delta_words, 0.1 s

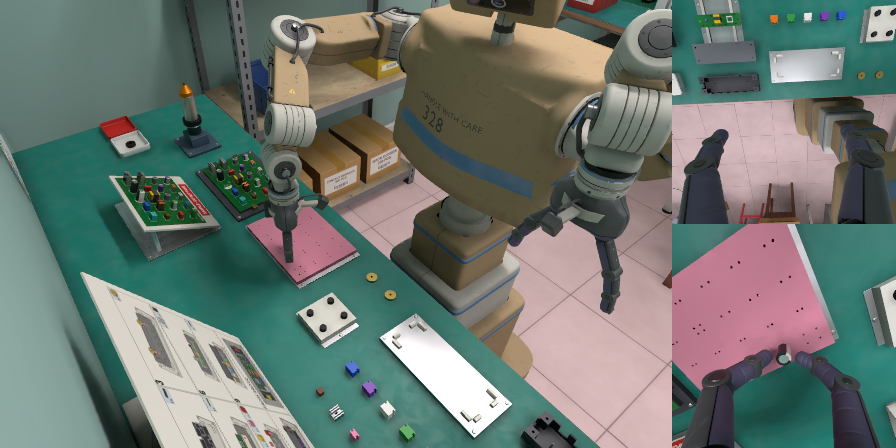R -101 743 719, 0 100 0, 12 0 -99, 26, tips 0 -22 146, 0 21 147. L 310 496 443, 0 100 0, -59 0 81, 126, tips 0 75 146, 0 -74 147. Base. Camera 787, 0 68 73, 100 0 0

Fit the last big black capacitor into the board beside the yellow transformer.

R right 0 close 6t500505500i500495500 L tipaway 0 B500500500
